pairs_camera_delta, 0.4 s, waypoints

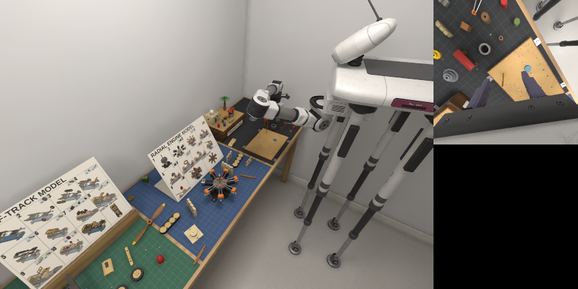R 385 -186 1455, 10 75 65, 47 54 -69, 66. Base. Camera 965, -3 -76 -65

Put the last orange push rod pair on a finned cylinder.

position x=+118 y=-29 z=+75 rotation rx=+0.6 ry=+19.6 rz=+19.6 | base forward=+0 left=+0 turn_left=+0.0
